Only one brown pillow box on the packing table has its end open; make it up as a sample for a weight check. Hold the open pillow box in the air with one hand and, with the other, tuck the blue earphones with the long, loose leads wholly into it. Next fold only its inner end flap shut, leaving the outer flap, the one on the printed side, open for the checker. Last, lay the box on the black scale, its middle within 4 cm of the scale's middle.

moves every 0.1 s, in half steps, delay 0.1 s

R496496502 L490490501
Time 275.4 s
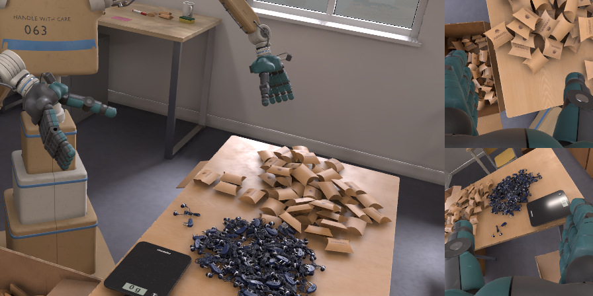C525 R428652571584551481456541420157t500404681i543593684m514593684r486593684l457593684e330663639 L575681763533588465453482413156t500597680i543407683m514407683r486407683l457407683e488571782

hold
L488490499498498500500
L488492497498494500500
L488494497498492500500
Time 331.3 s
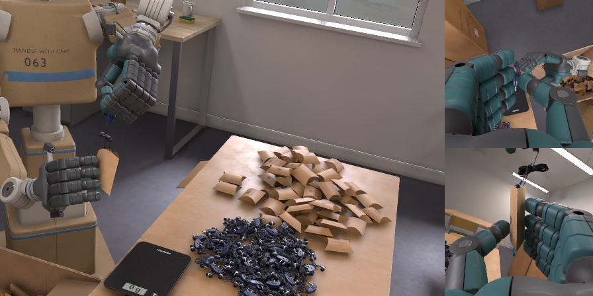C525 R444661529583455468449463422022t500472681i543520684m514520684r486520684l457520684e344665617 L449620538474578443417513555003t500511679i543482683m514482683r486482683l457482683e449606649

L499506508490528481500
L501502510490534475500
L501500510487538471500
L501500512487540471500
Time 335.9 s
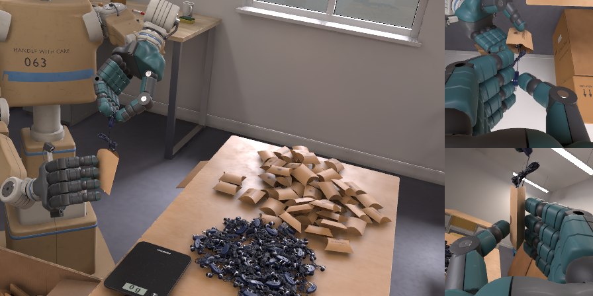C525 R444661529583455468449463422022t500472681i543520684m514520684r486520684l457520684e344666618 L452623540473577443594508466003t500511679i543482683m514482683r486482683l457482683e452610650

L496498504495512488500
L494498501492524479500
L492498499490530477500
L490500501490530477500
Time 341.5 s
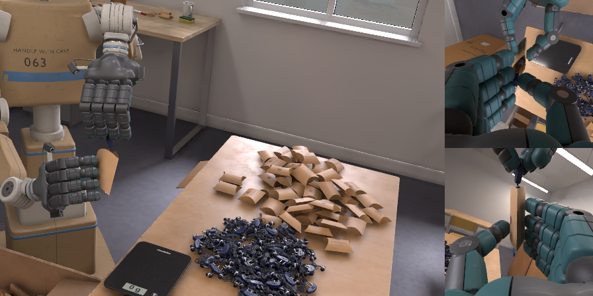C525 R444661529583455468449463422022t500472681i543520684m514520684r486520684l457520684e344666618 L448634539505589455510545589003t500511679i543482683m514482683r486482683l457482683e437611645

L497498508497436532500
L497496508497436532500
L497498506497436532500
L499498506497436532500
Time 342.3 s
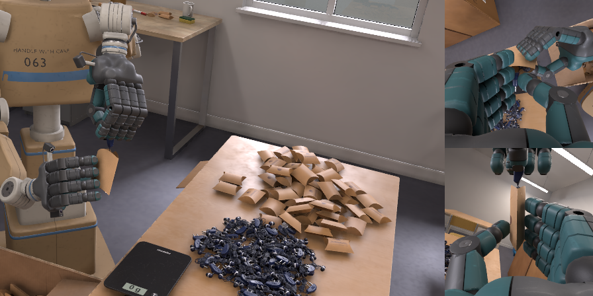C525 R444661529583455468449463422022t500472681i543520684m514520684r486520684l457520684e344666618 L447634539505589455417528548003t500511679i543482683m514482683r486482683l457482683e437609645

L499496506497436532500
L499496506497436532500
L499496508497436530500
L499494508495436531500
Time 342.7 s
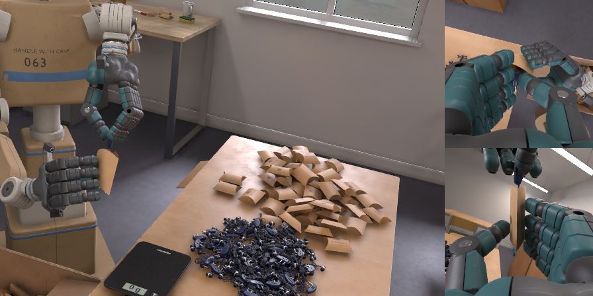C525 R444661529583455468449463422022t500472681i543520684m514520684r486520684l457520684e344666618 L448634538504590456400505501003t500511679i543482683m514482683r486482683l457482683e436606645

L499498508495436531500
L499498508497436532500
L499496508497436532500
L499496510497438530500
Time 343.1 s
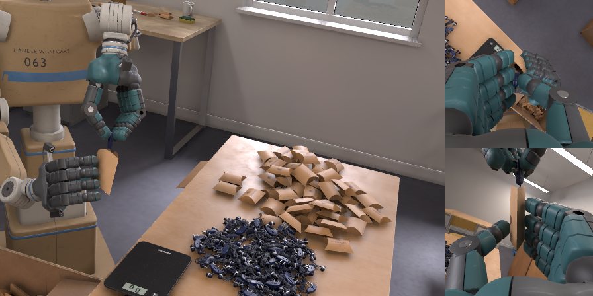C525 R444661529583455468449463422022t500472681i543520684m514520684r486520684l457520684e344666618 L448634537504590456413482454003t500511679i543482683m514482683r486482683l457482683e435603645

L499498512497440530500t500496498m500501500r500501500
L492468505492446527500e469412513
L500498518500460518500e484452505
L499510528501482508500e510520495
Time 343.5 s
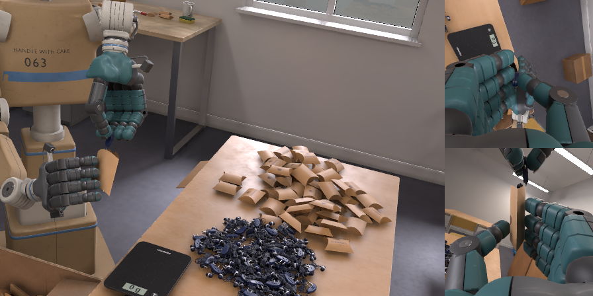C525 R444662529583455468449463422022t500472681i543520684m514520684r486520684l457520684e344666618 L448630534504589455445464424002t500511679i543482683m514482683r486482683l457482683e432592645

Re507486491 L502520522e514540495
Re509476489 Le502506500
Re511468489 L498498518
hold
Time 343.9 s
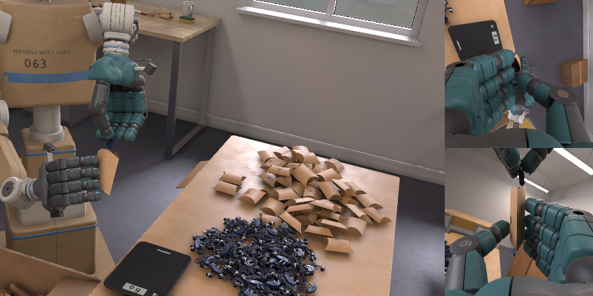C525 R444661529583455468449463422022t500472681i543520684m514520684r486520684l457520684e344668618 L449633536504590457450464421002t500511679i543482683m514482683r486482683l457482683e433596645

hold
hold
hold
L497498514500500500500
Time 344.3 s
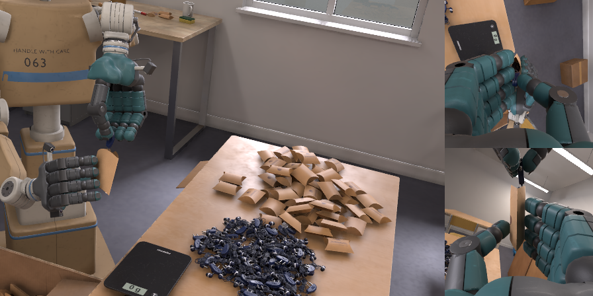C525 R444661529583455468449463422022t500472681i543520684m514520684r486520684l457520684e344667618 L448633536504590456450464421002t500511679i543482683m514482683r486482683l457482683e434599645

hold
R495490511 L496498518
hold
hold
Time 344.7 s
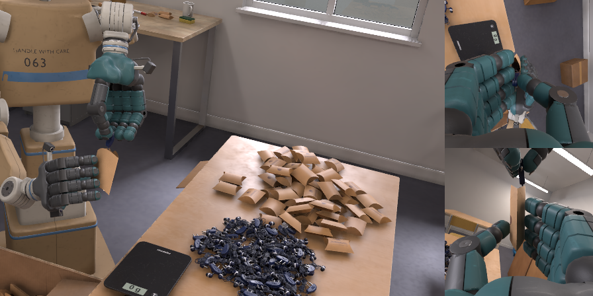C525 R444661529583454468449463422022t500472681i543520684m514520684r486520684l457520684e344666618 L448633536504590456450464421002t500511679i543482683m514482683r486482683l457482683e433597645

hold
hold
R489488509
R485486507 L498498516
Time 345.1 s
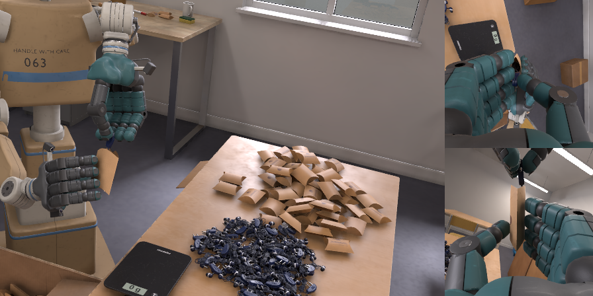C525 R444661529583455468449463422022t500472681i543520684m514520684r486520684l457520684e344667618 L448634536504590457450464421002t500511679i543482683m514482683r486482683l457482683e434598645

R487484509
R491480513
R493480515
R496480516
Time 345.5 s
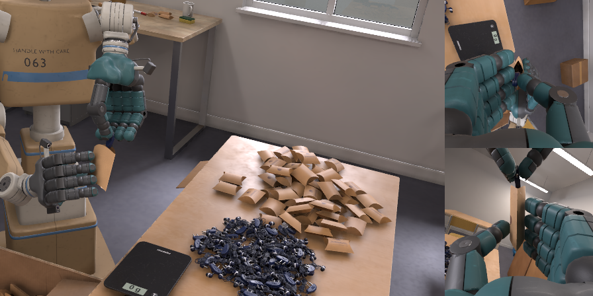C525 R442659530583455468449463422022t500472681i543520684m514520684r486520684l457520684e341670620 L448633536504590457450464421002t500511679i543482683m514482683r486482683l457482683e433597645

R498478516
R499482512
R499486510
hold
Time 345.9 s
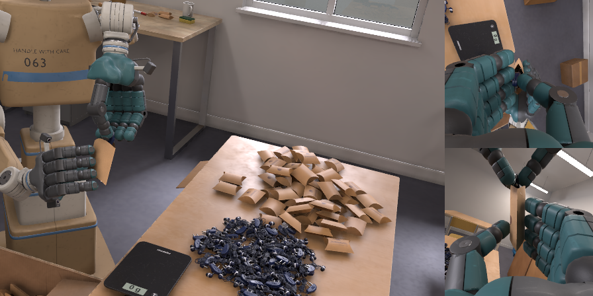C525 R441656531583455468449463422022t500472681i543520684m514520684r486520684l457520684e339674622 L448633536504590457450464421002t500511679i543482683m514482683r486482683l457482683e433597645

hold
hold
hold
hold
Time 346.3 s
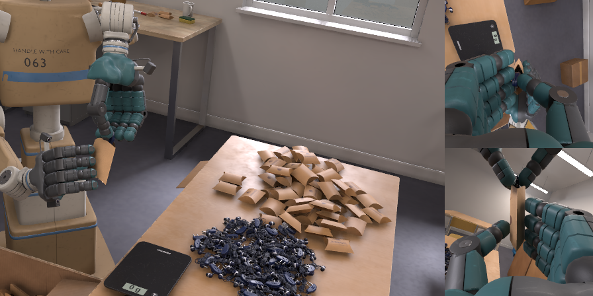C525 R441656531583455468449463422022t500472681i543520684m514520684r486520684l457520684e339674622 L448633536504590457450464421002t500511679i543482683m514482683r486482683l457482683e433597645

R501494506
R503494506
hold
hold
hold
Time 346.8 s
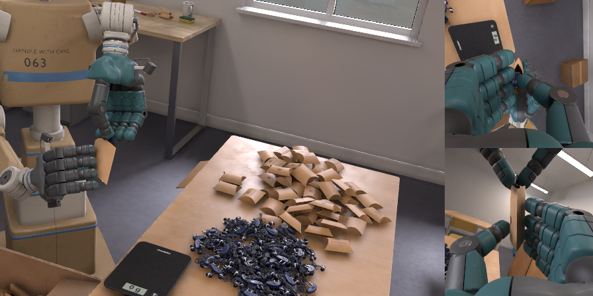C525 R442656531583455468449463422022t500472681i543520684m514520684r486520684l457520684e340673622 L448633536504590457450464421002t500511679i543482683m514482683r486482683l457482683e433597645

hold
hold
hold
Lt500498499l500502500
L498498518t500499500i500501500m500501500r500501500l500501500
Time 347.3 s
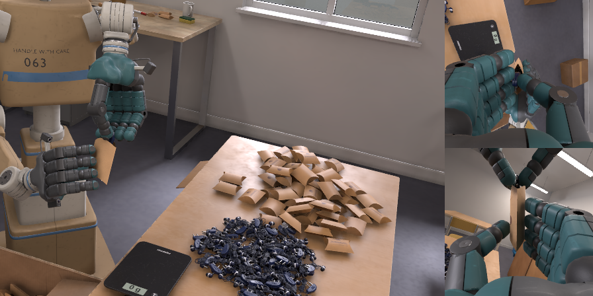C525 R442656531583455468449463422022t500472681i543520684m514520684r486520684l457520684e339673622 L448633536504590457450464421002t500511679i543482683m514482683r486482683l457482683e433597645

Lt500501500i500499500m500499500r500499500l500499500
Lt500502500i500498500m500498500r500498500l500498500
L500494516t500502500i500497500m500497500r500497500l500497500
L500492518t500503500i500497500m500497500r500497500l500497500
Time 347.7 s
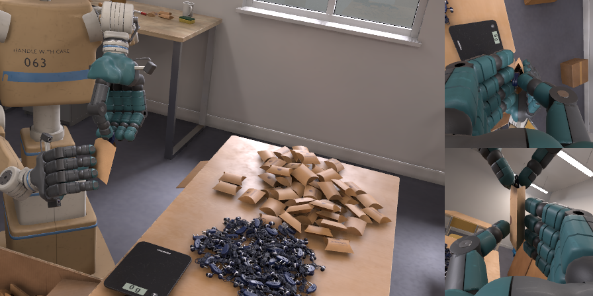C525 R442656531583455468449463422022t500472681i543520684m514520684r486520684l457520684e340673622 L448633536504590457450464421005t500512679i543481683m514481683r486481683l457481683e434598645

L500486522i500499500l500499500
L502484524t500507501i500501500m500499500r500499500l500501500
R499496506 L502478526498500500500t500507501i500502500m500501500r500501500l500502500
L502478526t500507501m500502500r500502500
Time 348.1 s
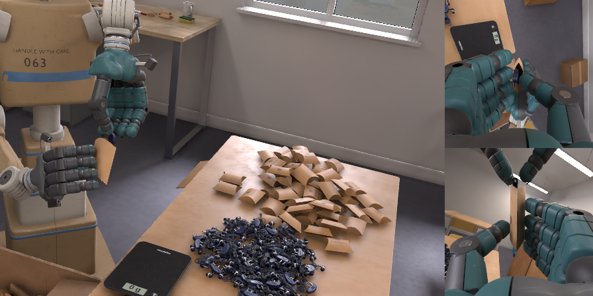C525 R442656531583455468449463422022t500472681i543520684m514520684r486520684l457520684e340673622 L449630538504590456450464421011t500516679i543479683m514479683r486479683l457479683e436600645

L502488520
hold
Lt500502500
hold
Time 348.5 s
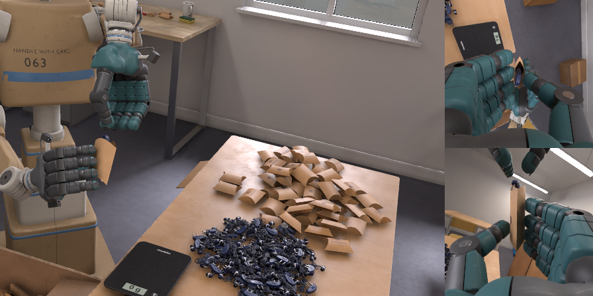C525 R442656531583455468449463422022t500472681i543520684m514520684r486520684l457520684e339673622 L450628539504590456450464422014t500521680i543480683m514480683r486480683l457480683e437601645

R499494508500500502500t500508498m500496498r500496498 L497498512500504498500
R501494514502496502500t500510497i500496498m500495498r500495498l500496498 L500498518501528490500
R506494522504490504500 L502496524502552480500
R508496523504486504500t500511497i500495499m500494498r500494498l500495499 L506498526504564476500
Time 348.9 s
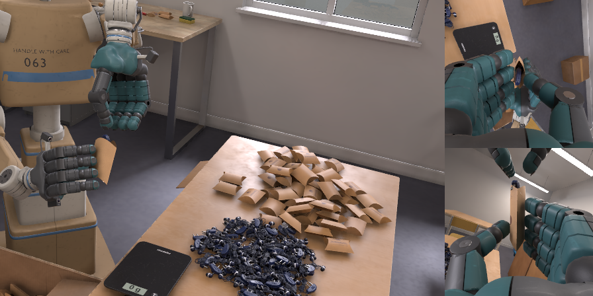C525 R442656533584456469451464421022t500472681i543520683m514520683r486520683l457520683e339674622 L450627540503590456437467429015t500522680i543481683m514481683r486481683l457481683e438602645

R506494524504486504500 L504498524504566478500
R506496522506486503500 L504496522502566478500
R506496524506486503500 L504498524500564476500
R506494524504488504500 L504500524500564476500
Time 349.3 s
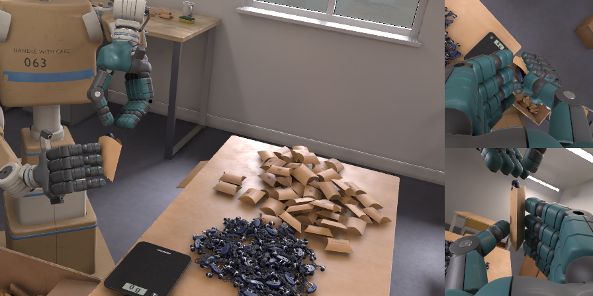C525 R444656536588459475460466415022t500472680i543519683m514519683r486519684l457519683e338674622 L451627543498591458409481463015t500522680i543481683m514481683r486481683l457481683e440602646

R506494522504488504500 L504500522500566478500
R506494522504486504500 L504498520498566478500
R506494524504486504500 L506498520496564476500
R506496524504486504500 L506498522494564476500
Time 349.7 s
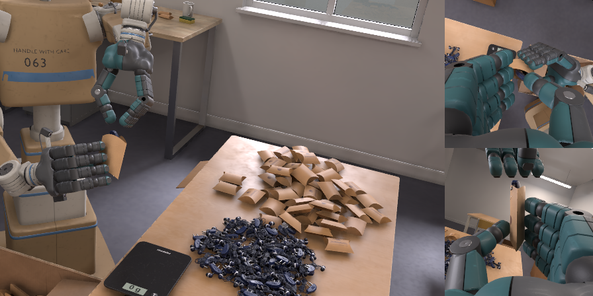C525 R446656540591462482469468410022t500472680i543519684m514519684r486519684l457519684e338674621 L452627546493591459401498512015t500522680i543481683m514481683r486481683l457481683e444604647

R506494524504486504500 L506498522494564476500
R506494522506486503500 L506500520494564478500
R506494522506488503500 L506498518494564476500
R506494522504488504500 L506498518492564477500
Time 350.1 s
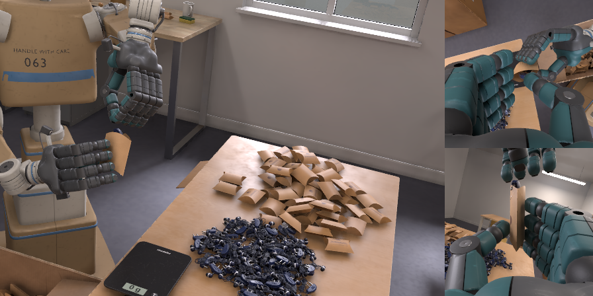C525 R448656544593465490479471406022t500472680i543519684m514519684r486519684l457519684e339672620 L454627549489590459419516556015t500522680i543481683m514481683r486481683l457481683e447608648

R506494524504486504500 L506500518490564477500
R506494524504486504500 L506500518490562475500
R506496524504486504500 L508500517490562475500
R506494524504486504500 L507498515488562475500
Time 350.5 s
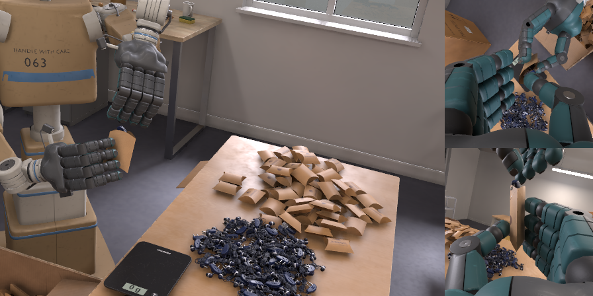C525 R450656548595468498489475404022t500472680i543519684m514519684r486519684l457519684e339670619 L456628551486590458459533585015t500522680i543481683m514481683r486481683l457481683e450611649

R506494522506488503500 L507496515486562475500
R506494522506488503500 L508498517487562473500
R506494524504486504500 L508498517487562473500
R506494524504486504500 L507502515485560473500
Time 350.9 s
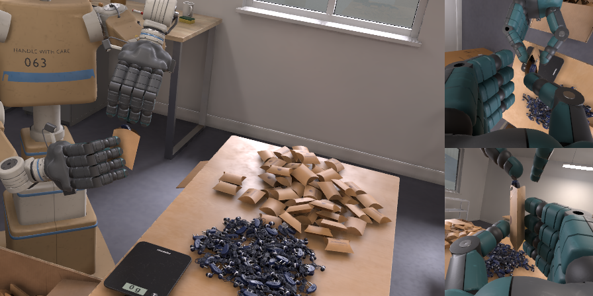C525 R452656552595470507501479402022t500472680i543519684m514519684r486519684l457519684e342666617 L458628554483588456516546587015t500522680i543481683m514481683r486481683l457481683e455615651

R506496524504486504500 L507504515483560473500
R506494524504486504500 L505502516483560471500
R504494524504488504500 L507502515483558469500
R502494524504488504500 L507502513483558469500
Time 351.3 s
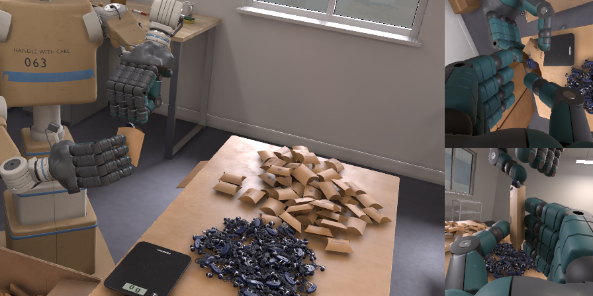C525 R454656555595472515510482402022t500472680i543519684m514519684r486519684l457519684e344662615 L460629556481587454556548568015t500522680i543481683m514481683r486481683l457481683e458619653

R502494524504488502500 L507502513485554471500
R500490520502492502500 L503500510490534483500
L498498504497512494500
L496496502
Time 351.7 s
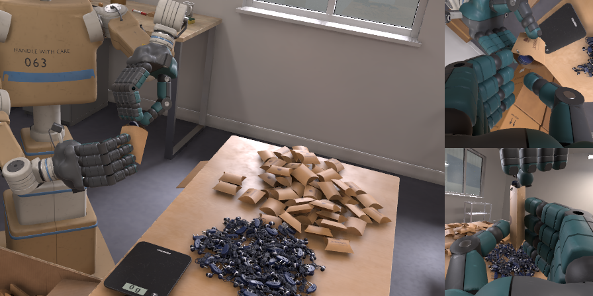C525 R456656559594474522518485403022t500472680i543519684m514519684r486519684l457519684e347657613 L462630558480585452584540536015t500522680i543481683m514481683r486481683l457481683e460623655

R491494509
hold
L496504504
L494510505498498502500
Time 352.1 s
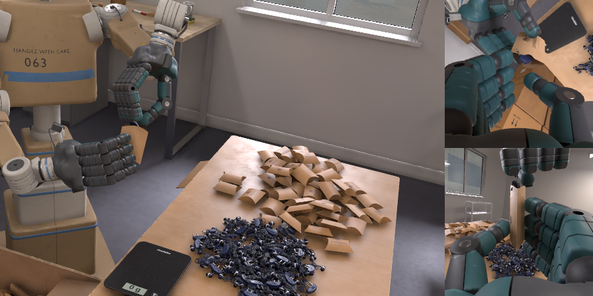C525 R455656558594474522518485403022t500472680i543519684m514519684r486519684l457519684e347657613 L462630558480586452585540536015t500522680i543481683m514481683r486481683l457481683e460623655

L494512505
L496510502498500502500
L500506502
L502502504
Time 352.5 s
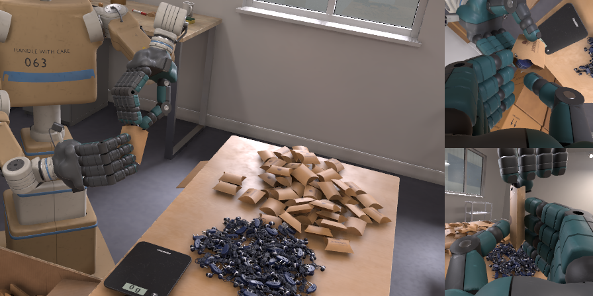C525 R455656558594474522518485403022t500472680i543519684m514519684r486519684l457519684e347657613 L462633558480585451584541536015t500522680i543481683m514481683r486481683l457481683e461626656

L505498506
L504498504
L504496504
L504496504
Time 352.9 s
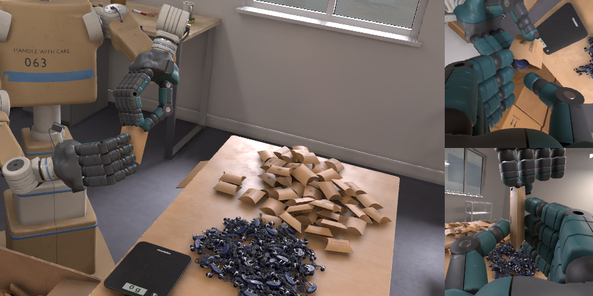C525 R455656558594474522518485403022t500472680i543519684m514519684r486519684l457519684e347657613 L463634558479585451584541536015t500522680i543481683m514481683r486481683l457481683e461627656

L504496504
hold
L500496502
hold
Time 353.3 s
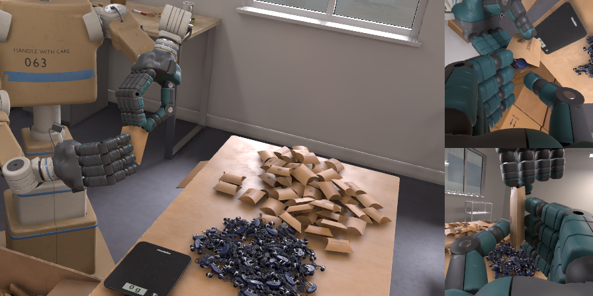C525 R455657558594474521518485403022t500472680i543519684m514519684r486519684l457519684e347657613 L464634558479585451584541536015t500522680i543481683m514481683r486481683l457481683e462626656

hold
hold
hold
hold
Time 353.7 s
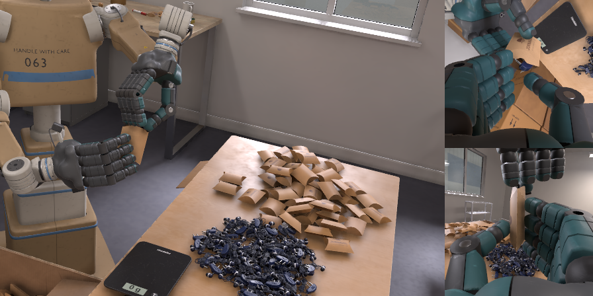C525 R455657558594474522518485403022t500472680i543519684m514519684r486519684l457519684e347657613 L465633558479585451584541536015t500522680i543481683m514481683r486481683l457481683e462626656

L494498503
hold
hold
hold
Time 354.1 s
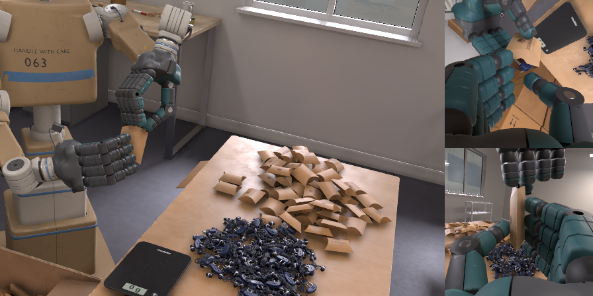C525 R455657558594474522518485403022t500472680i543519684m514519684r486519684l457519684e347657613 L464633558479585451584541536015t500522680i543481683m514481683r486481683l457481683e462626656

hold
L499492506498500498500
L501486508
L503484508
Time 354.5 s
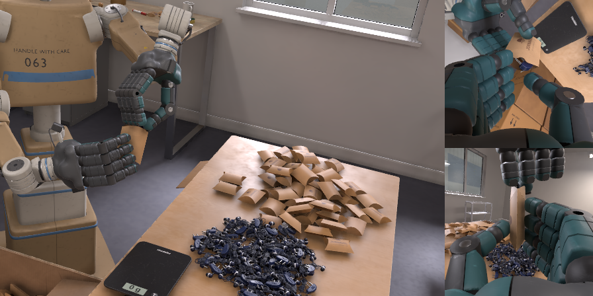C525 R455656558594474522518485403022t500472680i543519684m514519684r486519684l457519684e347657613 L465633558480584450584541536015t500522680i543481683m514481683r486481683l457481683e462626656

L505484506
R493494511502500500500 L508486503
L510488501
L510492499
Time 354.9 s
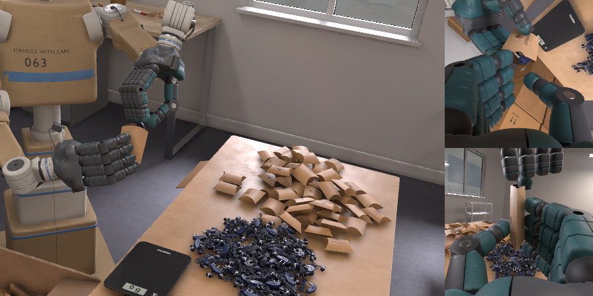C525 R455656558594474521518486403022t500472680i543519684m514519684r486519684l457519684e347657613 L467630559480584450584541536015t500522680i543481683m514481683r486481683l457481683e463624657

L510496497
L506496499
hold
hold
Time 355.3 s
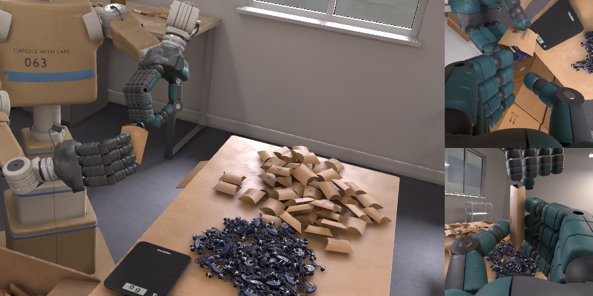C525 R456657558594473521518486403022t500472680i543519684m514519684r486519684l457519684e346658613 L469630558480584450584541536015t500522680i543481683m514481683r486481683l457481683e463621657

hold
L506496503
L516496504
L521498506500498500500
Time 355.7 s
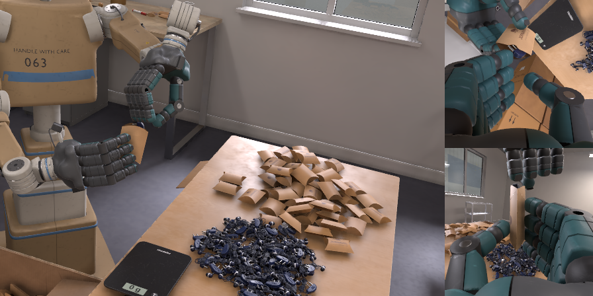C525 R455656559594473521518486403022t500472680i543519684m514519684r486519684l457519684e346658613 L471630558480584450584541536015t500522680i543481683m514481683r486481683l457481683e464621657

L515502505
L504504502
R493492509 L496504500
L492504501
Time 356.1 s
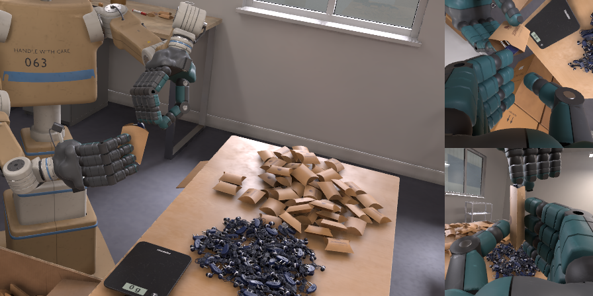C525 R456657559594474521518486403022t500472680i543519684m514519684r486519684l457519684e346658613 L474631558480584450584541536015t500522680i543481683m514481683r486481683l457481683e465620657

L492504501
L492504499
L490502499
L488500501
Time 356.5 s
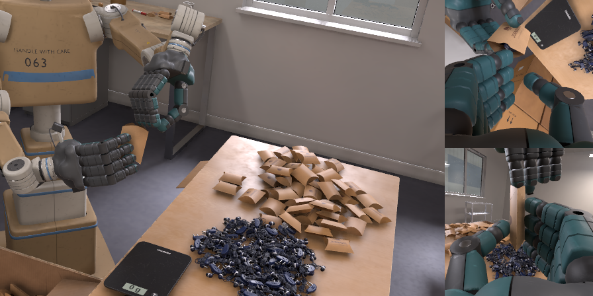C525 R456656558594473521518486403022t500472680i543519684m514519684r486519684l457519684e347657613 L473633557480584450584541536015t500522680i543481683m514481683r486481683l457481683e464621657

L488500501
hold
hold
hold
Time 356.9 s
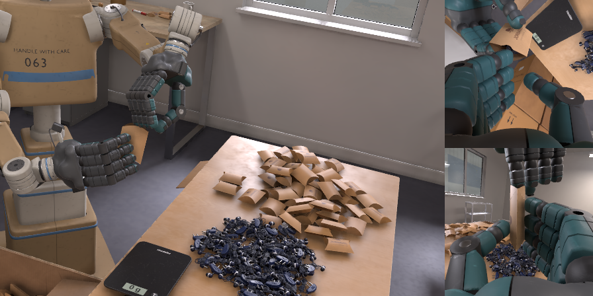C525 R456656558594473521518486403022t500472680i543519684m514519684r486519684l457519684e347657613 L472633557480584450584541536015t500522680i543481683m514481683r486481683l457481683e464622657

L500488500501500506500
L501482494501500512500
L501486490500498518500
L501498488498494524500
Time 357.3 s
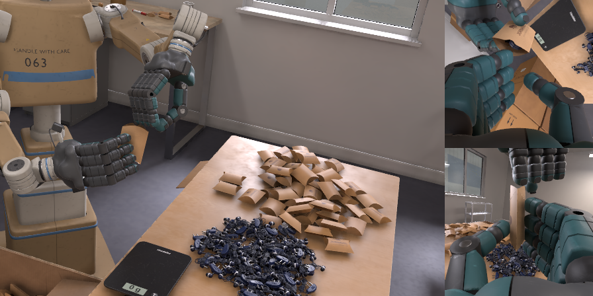C525 R456656558594473521518486403022t500472680i543519684m514519684r486519684l457519684e347657613 L472631555475583451581546537015t500522680i543481683m514481683r486481683l457481683e464618656

L502502484500496518500
L500500482499498510500
L493498493
hold
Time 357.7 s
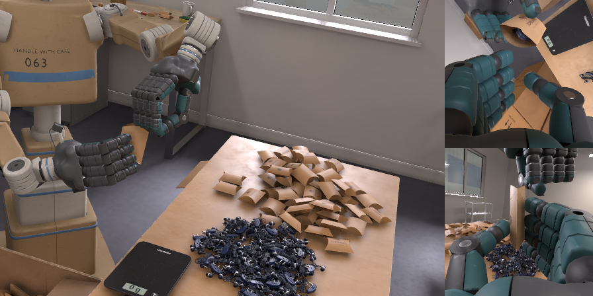C525 R456656558594473521518486403022t500472680i543519684m514519684r486519684l457519684e347657613 L474632550466580450574555539015t500522680i543481683m514481683r486481683l457481683e462607655

hold
hold
Rt500513496i500494498m500493498r500493498l500494498 L493510507
Rt500514496 L490520503500498498500
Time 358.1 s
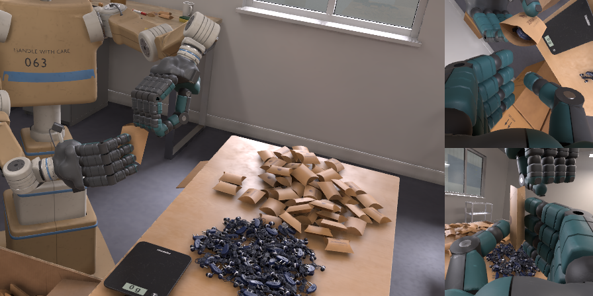C525 R456656558594473521518486403022t500472680i543519684m514519684r486519684l457519684e347657613 L474632550467580450574555538015t500522680i543481683m514481683r486481683l457481683e462607655

Rr500493497 L489520507
L489514515
L490510519498500500500
L492506521
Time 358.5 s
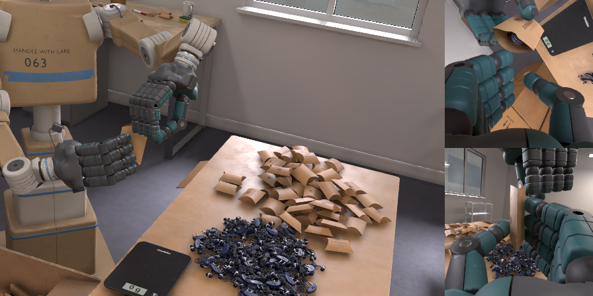C525 R456656558594473521518486403021t500473680i543519683m514519683r486519683l457519683e347657613 L473637551468580450574554539015t500522680i543481683m514481683r486481683l457481683e463613656

hold
L493498509
hold
hold
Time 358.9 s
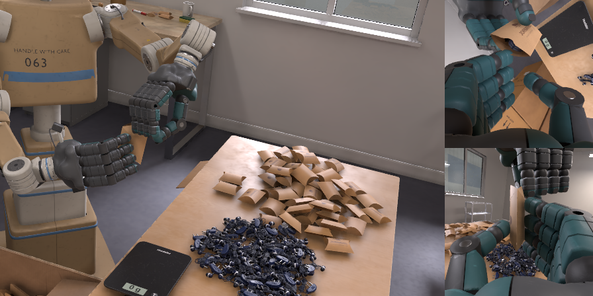C525 R456656558594474521518486403021t500473680i543519683m514519683r486519683l457519683e347657613 L472638552468580449574555539015t500522680i543481683m514481683r486481683l457481683e464618657

hold
hold
R491492511
R489492511
R489494509
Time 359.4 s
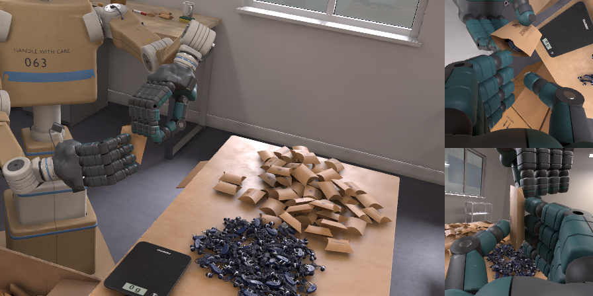C525 R456656558594473521518486403021t500473680i543519683m514519683r486519683l457519683e346658613 L472638552467580449574555539015t500522680i543481683m514481683r486481683l457481683e464618657

hold
hold
hold
L495496507
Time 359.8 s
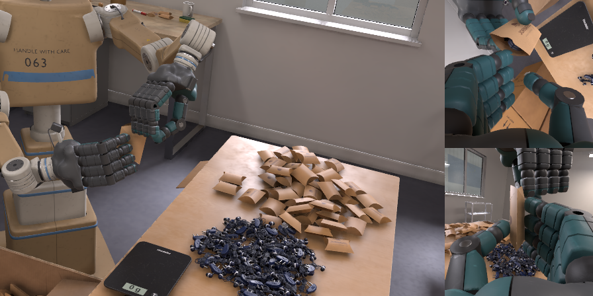C525 R455657558594473521518486403021t500473680i543519683m514519683r486519683l457519683e346658613 L472638552467580449574555539015t500522680i543481683m514481683r486481683l457481683e464618657

L495498509
L493498511
L493498511
L493498511
